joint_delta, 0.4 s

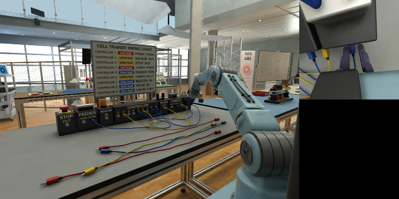R joints 39 57 11 44 -12 67 -56, 708 -395 61, 45 0 -89, 0 -100 0, 21. Torso joints 457. Base. Camera -112 507 293, 81 -56 -17, -57 -82 -1

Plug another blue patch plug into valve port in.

R500485499502497514498500 B500500500
